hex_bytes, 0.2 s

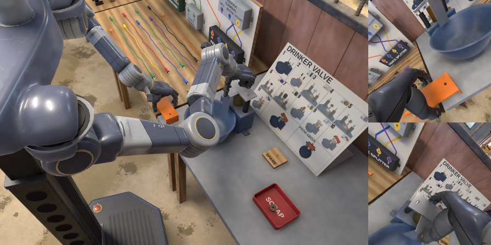R 190 789 802, 4 100 0, 88 -3 48, 83, tips 15 -2 125, 24 96 126, 6 96 126, -10 43 56, -22 42 51. L -86 937 852, 0 100 0, -88 0 -48, 71, tips 15 -4 125, 24 -90 126, 6 -90 125, -10 -40 66, -21 -39 60. Base. Camera 978, 0 78 63, 100 1 0

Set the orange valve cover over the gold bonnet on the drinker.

7EC8008028008008004A5800800800800800800800800800800800800800800800800800800800800800434800800800800800800800800800800800800800800800800800800
